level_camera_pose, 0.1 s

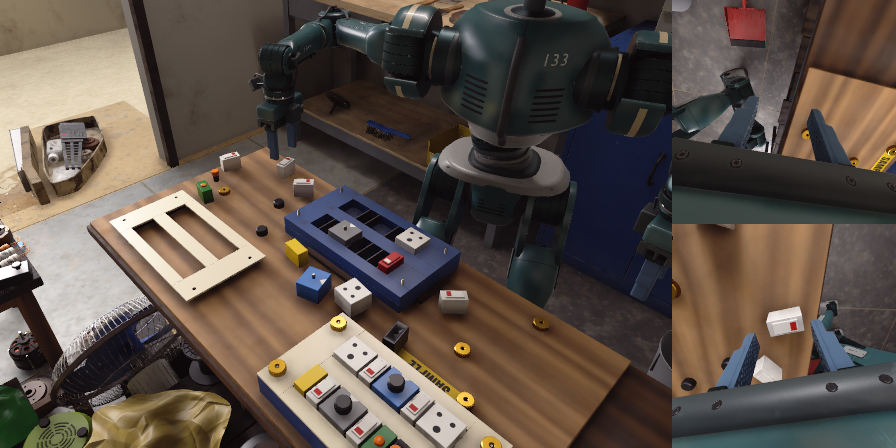R -125 589 1053, 0 100 -1, 52 1 85, 59. L 463 534 553, 1 100 -1, -72 0 -69, 56. Base. Camera 672, 0 61 79, 100 0 0
R469647513500600499552501585059 L616634388501600499428500431056 B500500500

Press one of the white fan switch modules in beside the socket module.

R469649513500600499553501585059
